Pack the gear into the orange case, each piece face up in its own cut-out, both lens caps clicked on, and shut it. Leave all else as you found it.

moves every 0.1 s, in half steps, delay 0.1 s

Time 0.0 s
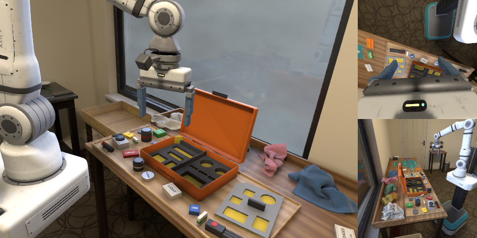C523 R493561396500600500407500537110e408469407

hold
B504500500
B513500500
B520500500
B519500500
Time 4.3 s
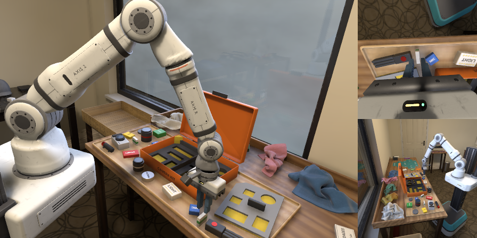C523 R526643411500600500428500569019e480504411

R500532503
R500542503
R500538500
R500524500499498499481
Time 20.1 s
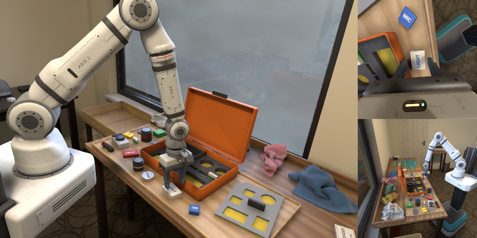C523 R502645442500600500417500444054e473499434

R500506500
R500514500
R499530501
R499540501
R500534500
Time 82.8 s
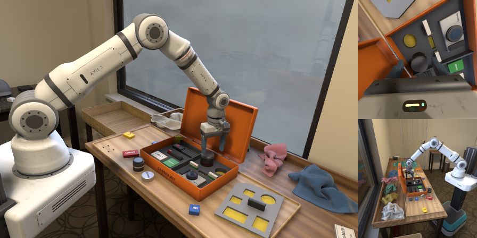C523 R543632481501600500406501467074e479513452

R571498383501556501500
R570500380500556500500
R572500378500556500500
R572500378500556500500
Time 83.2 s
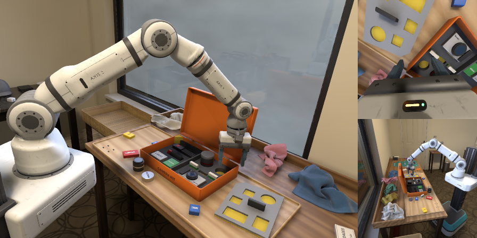C523 R558631457500600500400500508074e486516438

R571500383500556500500
R561502396499552499500
R551506416499544499500
R532524448500528500500
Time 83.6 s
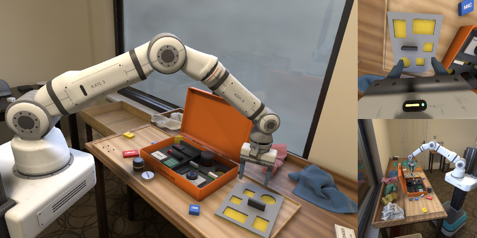C523 R572632433500600500411500546074e493524425

R513542477500514500500
R503546494
R501534499
R500516500
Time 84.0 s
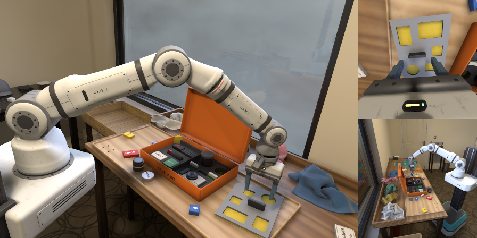C523 R575640428499600500416499554074e497532421

R500504500
hold
hold
R500504500
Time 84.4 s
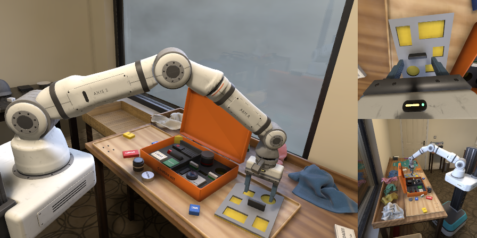C523 R576641428500600500416500554074e497533421

R499512501
R500524503
R500534503
R500540500
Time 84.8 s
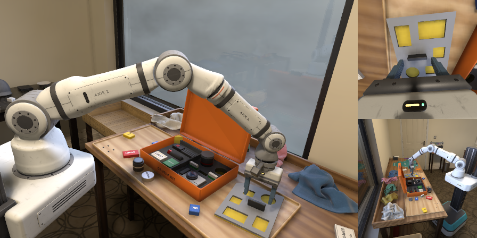C523 R576644428500600500416500554074e498535421

R500540500
R500528500
R500516500500500500497
R500506500
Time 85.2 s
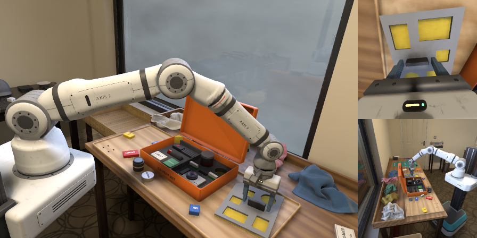C523 R576652429500600500416500554074e500540421

hold
hold
R500498500500500500497
hold
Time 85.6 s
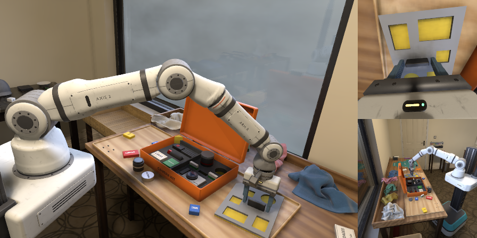C523 R576652429500600500416500554068e500541421

R500500500500500500497
hold
R500500500500500500497
hold
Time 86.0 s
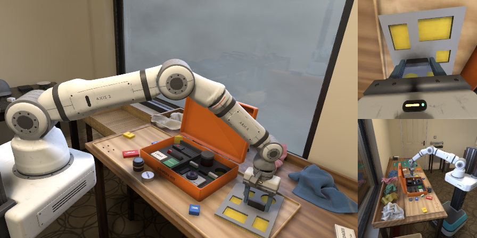C523 R576652429500600500416500554062e500541421

R500500500500500500497
hold
R500500500500500500497
hold
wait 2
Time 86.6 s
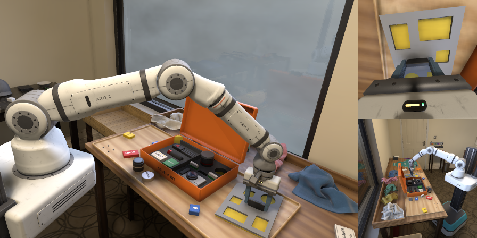C523 R576652429500600500416500554058e500541421

R500488500500500500497
R500472500
R497440500
R490416505
R468404520500504500497
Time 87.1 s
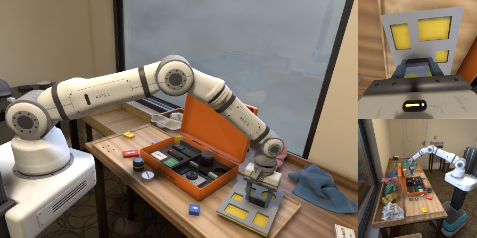C523 R575646429500600500416500554057e498537421

R442414539500506500500
R414442557500506500500
R398470569500508503500
R393490578500508503497
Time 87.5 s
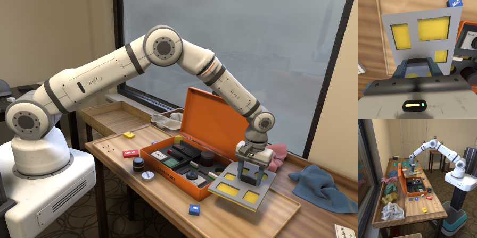C523 R564629436500600500418500557055e489517425

R394496582500508500500
R397500585500508500500
R401498586501508501500
R407500591501508501497
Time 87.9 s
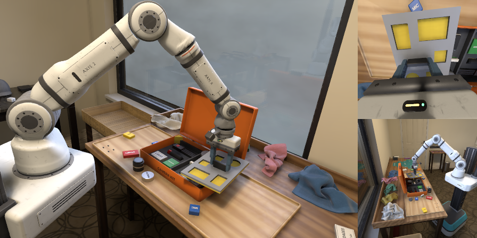C523 R541628453500600500422501562054e478504435

R410500597501508501500
R415500601500508503500
R420498604499508501500
R425498608500508500500
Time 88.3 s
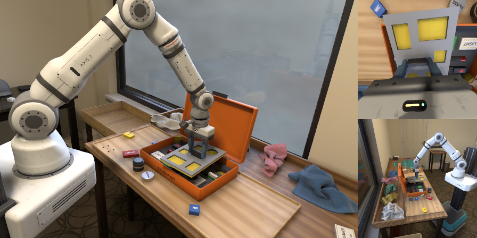C523 R521628473500600500426500567053e468499446

R428498607501508501497
R440500591501506501500
R455504572501506501500
R475516542
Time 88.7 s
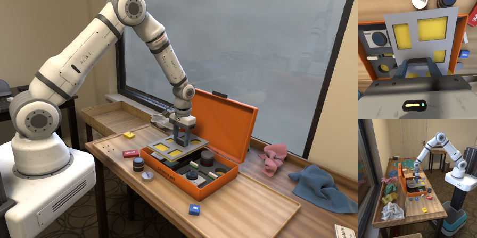C523 R506628494500600499429500571051e460498458

R489528517
R499530504500500500497
R501522501
R500510500
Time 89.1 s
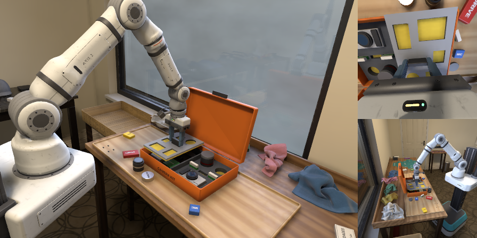C523 R503633500500600499431500572050e460501463

R500502500
hold
hold
R500500500503500500497
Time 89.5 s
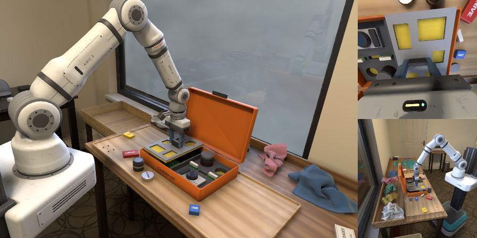C523 R503635500500600499431500572049e461502463

R501504499504500498500
R501508499
R499510499
R500510500
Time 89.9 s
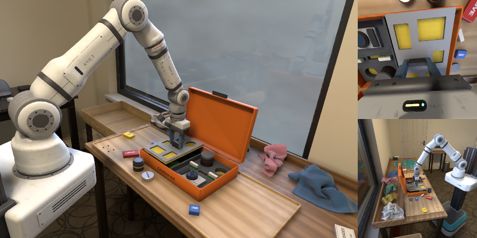C523 R503636500500600501431499572049e461503463

R500508500
R500508500
R499510499
R499510499500500500497
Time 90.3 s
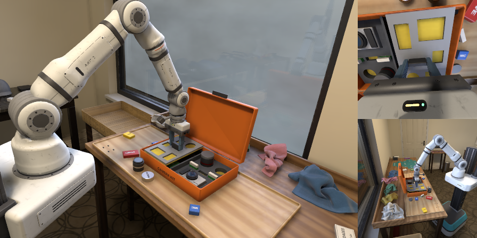C523 R503638500500600501431499572048e462504464

R500508500
R500508500
R500508500
R500508500
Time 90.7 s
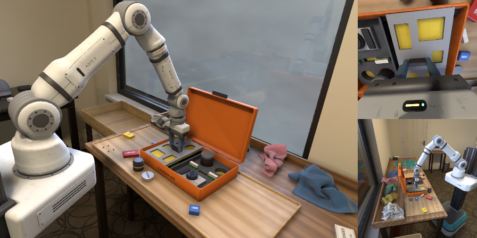C523 R503640500500600501431499572047e463505465

R500508500
R500506500
hold
R500500500
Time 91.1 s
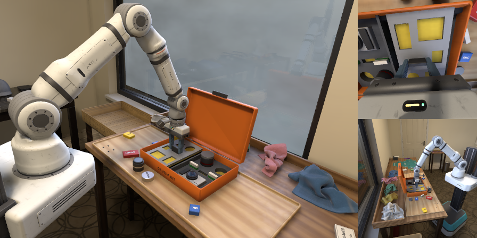C523 R503642500500600501431500572047e464507465

hold
hold
R500500500500500500530
hold
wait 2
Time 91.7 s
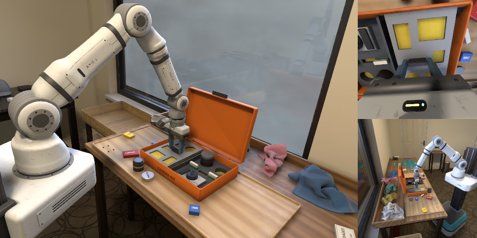C523 R503642500501600501431500572057e464507466

hold
hold
hold
hold
R500486500
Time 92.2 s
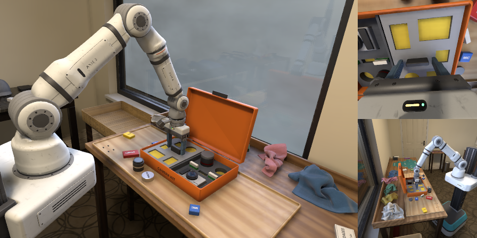C523 R503642500500600501431500572077e464507466

R497470500
R489448500500502500500
R475434504500508500500
R440446512500516500500
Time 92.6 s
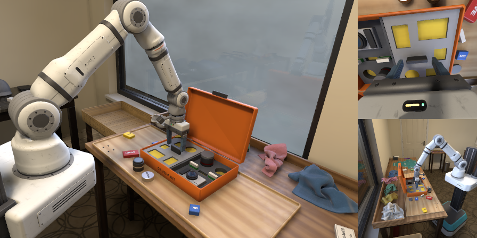C523 R502636500500600501431500573077e461503464

R406472519499524501481
R382492524499528501500
R372498526499530501500
R367500526499530501500
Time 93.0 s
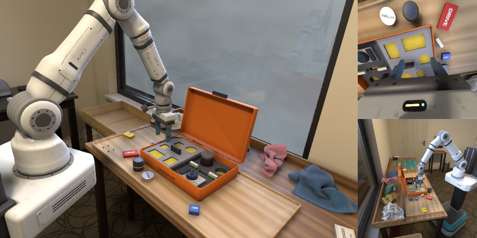C523 R484629504501600500444500583065e449494464

R371504525501530501500
R388520521501528501500
R411542516500524503500
R447566511499514501500
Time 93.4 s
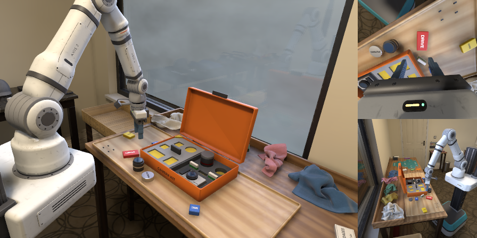C523 R457630508501600500463500593058e435491469

R478576507499506501500
R494560503
R500536500
hold
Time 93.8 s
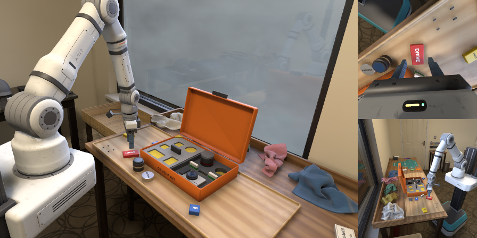C523 R450644510500600499469501595058e436499480

hold
R500500500
hold
hold
R500506500
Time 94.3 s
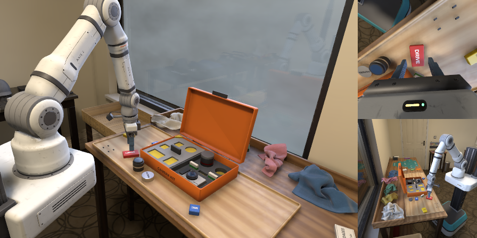C523 R450646510500600499469500595058e437501481

R501514499500502500500
R501528499
R500538500
R500534500
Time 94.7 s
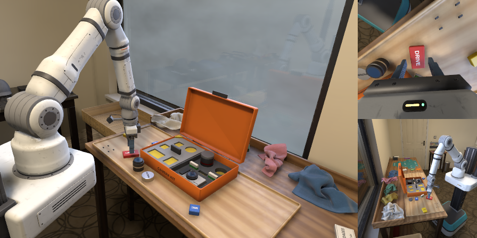C523 R450650510500600499470501595058e438503483

R500522500501500499460
R500508500501500499460
R500502500500500500460
hold
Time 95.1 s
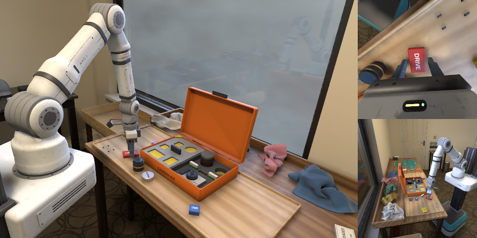C523 R450655510500600500470500595053e439507486

R500500500500500500460
R500498500500500500490
R500498500500500500490
R500500500500500500490
R500500500
hold
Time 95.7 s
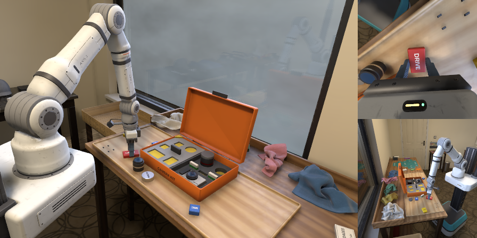C523 R450655510500600499470501595043e439507486

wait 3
R500486500
R501466499
R503434497500504500500
R510412493500512500500
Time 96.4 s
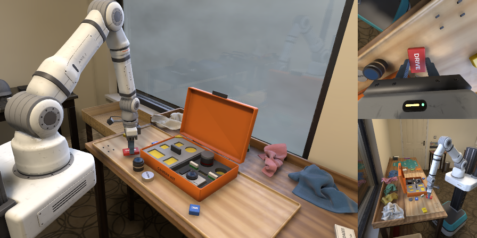C523 R450650510500600500470500596043e438505484

R528412485500532500500
R550430475500554500500
R567460469500568500500
R576484465500574500500
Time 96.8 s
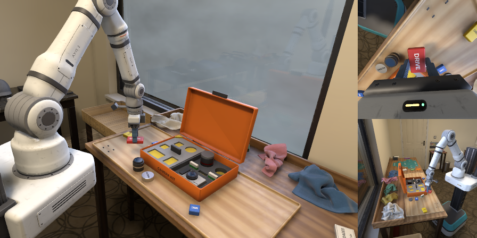C523 R458633506500600500499500600043e437493471

R579498462500576500500
R578500463500574500500
R569500466500568500500
R557504471500560500500
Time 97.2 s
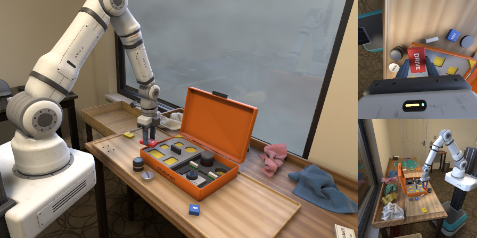C523 R474632499499600500552500585043e445493465

R536516482499540499500
R515526492499518499500
R503528500500506500500
R500524500
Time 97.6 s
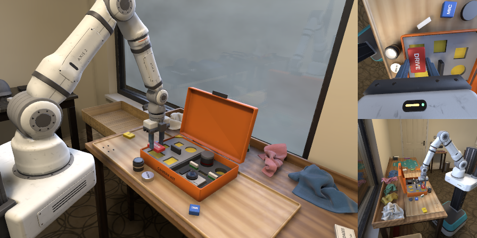C523 R481636495500600500572501570043e451495464

R501514499
hold
hold
hold
R499502501
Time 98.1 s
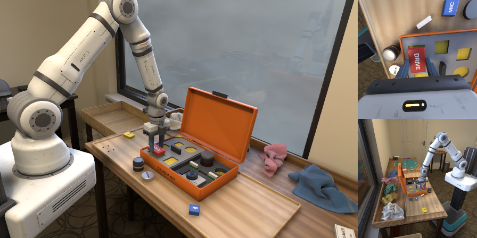C523 R481639495499600500572500569043e453498465

R499506501500500497500
R500508500
R500508500
R500510500
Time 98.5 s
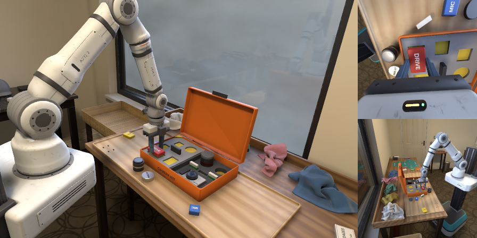C523 R481640496501600500572500569043e453498466

R500510500
R500510500
R500510500
R500508500
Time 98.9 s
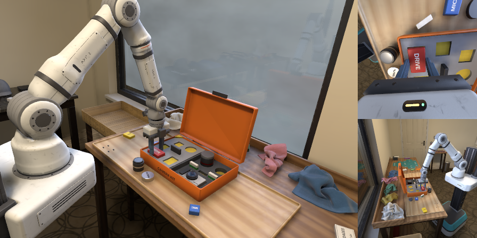C523 R481643496501600500572500569043e454500467

hold
hold
R499500499500498500510
R499500499500498500507
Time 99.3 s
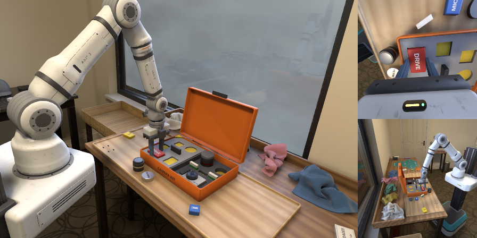C523 R481643496500600500572500570043e455501467

R500500500
hold
hold
hold
R499486501
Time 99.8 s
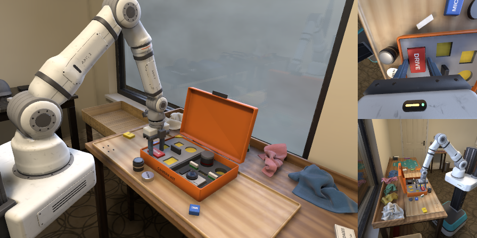C523 R481643496500600500571500570050e455501467

R495472509
R479466532500498500500
R461470557500496500504
R445482583500494500500
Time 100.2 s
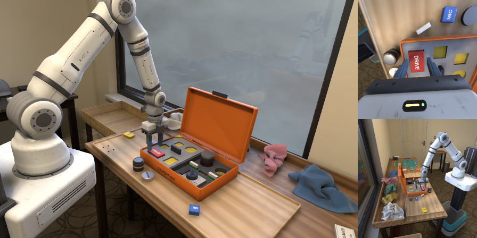C523 R478638500501600500571500571050e451498467

R433494599500492500500
R428500607500492500500
R425500610501492501500
R425500608500492503500
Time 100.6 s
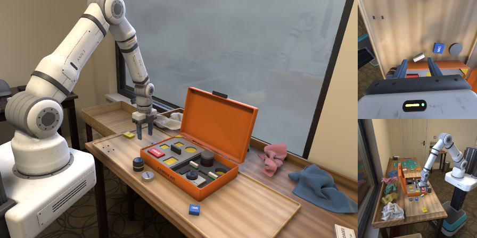C523 R464637521501600500567500575054e441499476

R426500609500492503500
R426500609500492500500
R429500606500492500500
R440500589501494501500
